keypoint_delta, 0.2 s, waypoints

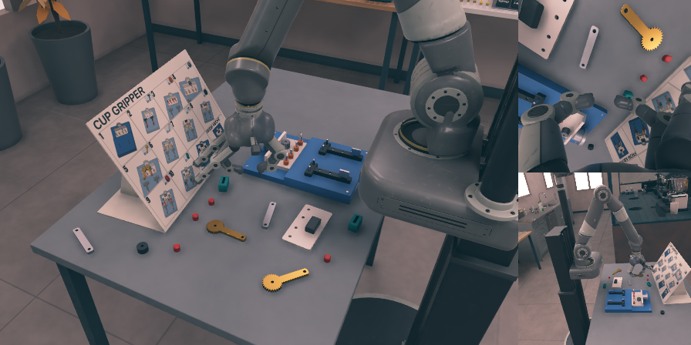R -19 658 852, 0 100 7, -99 1 -11, 31, tips 0 -29 158, 30 125 157, 0 26 160, -30 125 157. Base. Camera 750, 0 61 79, 100 0 0

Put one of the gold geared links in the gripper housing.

R484508472487501507505500476t500500500i500500501m500499500r500501500 B500500500
